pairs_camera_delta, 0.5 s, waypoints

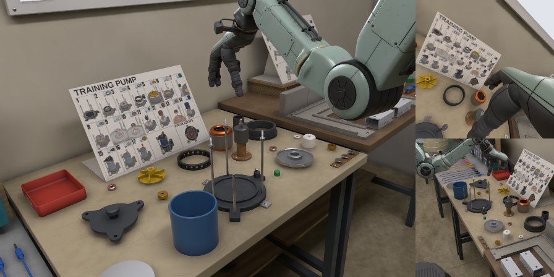R 53 -149 959, 6 92 40, -46 -33 83, 115, tips 19 -13 147, 30 125 149, 8 126 150, -13 48 80. Base. Camera 516, -6 -91 -40

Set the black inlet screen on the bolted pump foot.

position x=-95 y=+138 z=+105 rotation rx=+1.2 ry=+4.2 rz=+2.7 thumb thumb_x=+0 thumb_y=+0 thumb_z=+0 index index_x=-1 index_y=+0 index_z=+0 ring ring_x=+0 ring_y=+0 ring_z=+0 | base forward=+0 left=+0 turn_left=+0.0
